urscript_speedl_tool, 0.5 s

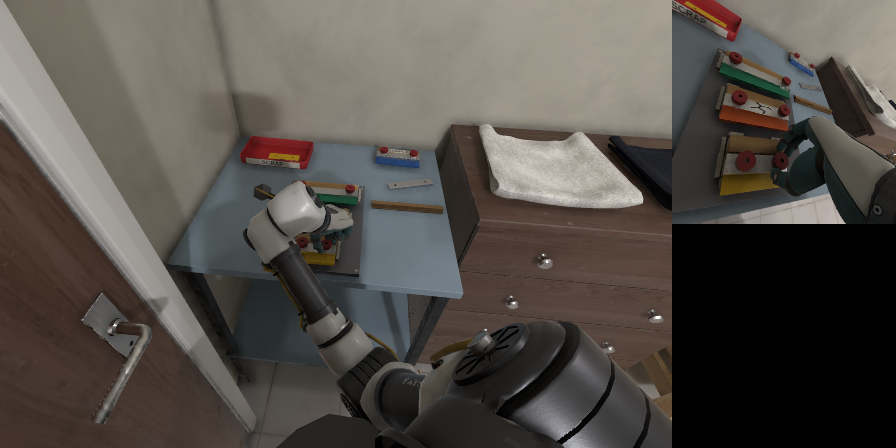R -12 553 480, 0 100 0, 55 0 83, 25, tips 15 26 124, 24 67 125, 6 66 125, -10 42 56, -22 42 51. Base. Head -39 44. Camera 611, 1 72 70, 100 -2 0

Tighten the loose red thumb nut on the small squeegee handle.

speedl(in_tool([-0.003, 0.001, 0.001, -0.01, -0.01, -1.98]), a=5)
rq_move(163)
set_thumb([0.000, -0.006, 0.000])
set_index([0.000, 0.005, 0.002])
set_middle([0.000, 0.006, 0.000])
set_ring([0.002, -0.003, 0.013])
set_little([0.001, -0.003, 0.012])
set_base([0.000, 0.000, 0.000])
set_head([0.00, 0.00])
